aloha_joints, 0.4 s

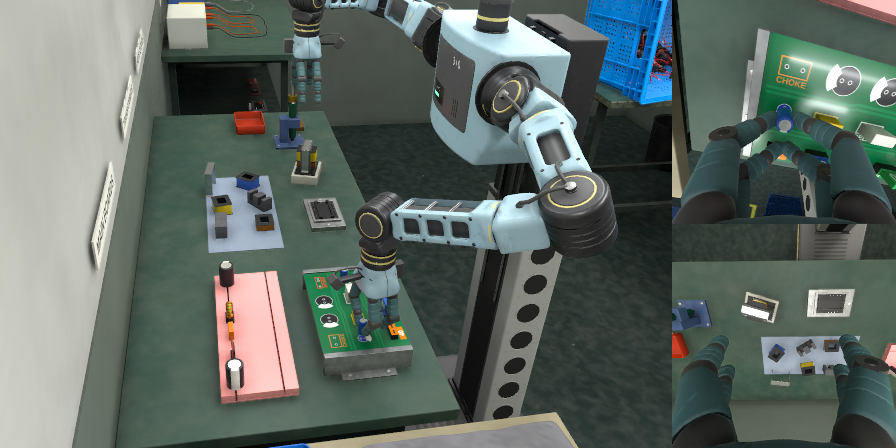R joints 116 85 -104 127 -81 98 133, 361 -322 277, 0 0 -100, 0 100 0, 112, tips 19 -66 131, 19 66 131, -19 66 131, -19 -66 131. L joints 32 83 -59 127 -112 73 -31, 333 318 71, 0 0 -100, 22 -97 0, 9, tips 19 14 130, 19 -12 130, -19 -6 129, -19 4 129. Torso joints 745. Base. Camera 596 1181 826, -18 -83 -52, -98 19 4
[0.554, 1.450, -1.030, 2.225, -1.957, 1.272, -0.542, 0.08, 0.019, 0.014, 0.130, 0.019, -0.012, 0.130, -0.019, -0.006, 0.129, -0.019, 0.004, 0.129, 2.028, 1.478, -1.816, 2.222, -1.408, 1.713, 2.321, 1.00, 0.019, -0.066, 0.131, 0.019, 0.066, 0.131, -0.019, 0.066, 0.131, -0.019, -0.066, 0.131, 0.745, 0.000, 0.000, 0.000]

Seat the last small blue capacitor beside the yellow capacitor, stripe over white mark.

[0.551, 1.450, -1.033, 2.226, -1.961, 1.268, -0.558, 0.00, 0.019, -0.004, 0.121, 0.019, 0.015, 0.115, -0.019, 0.018, 0.114, -0.019, -0.020, 0.113, 2.028, 1.478, -1.816, 2.223, -1.408, 1.713, 2.322, 1.00, 0.019, -0.066, 0.131, 0.019, 0.066, 0.131, -0.019, 0.066, 0.131, -0.019, -0.066, 0.131, 0.745, 0.000, 0.000, 0.000]
